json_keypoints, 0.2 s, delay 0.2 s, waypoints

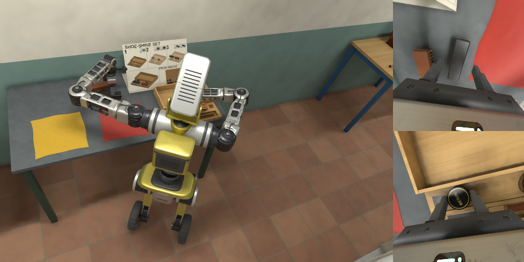R 374 59 53, 25 18 -95, 57 -82 0, 52. L 363 482 85, 0 0 -100, -87 -49 0, 68. Base. Camera -816 -78 1337, 64 0 -77, 20 -96 17
{"right": {"points": [343.5, 37.5, 166.8, 353.1, 88.8, 52.8, 394.7, 29.6, 52.6]}, "left": {"points": [362.7, 482.6, 205.1, 324.4, 460.7, 85.2, 400.9, 503.4, 85.0]}, "base": [0.0, 0.0, 0.000]}

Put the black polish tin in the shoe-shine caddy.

{"right": {"points": [344.2, 37.5, 159.0, 355.5, 85.4, 44.9, 392.3, 32.9, 44.5]}, "left": {"points": [362.3, 481.5, 205.0, 324.4, 460.4, 84.9, 400.7, 503.6, 85.2]}, "base": [-0.5, -0.2, 0.001]}
